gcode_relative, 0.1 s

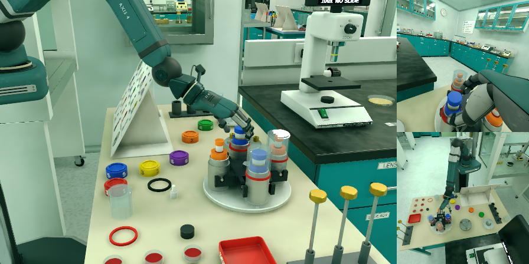R 555 -455 134, 54 0 -84, 23 -96 15, 64, tips 15 8 125, 21 86 125, 4 86 125. Base. Camera 67 -1152 485, 43 81 -39, 88 -47 0

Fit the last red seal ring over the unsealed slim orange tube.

G91 G1 X-18.5 Y-5.3 Z7.6 A-1.0 B1.9 C-0.6 S63.8
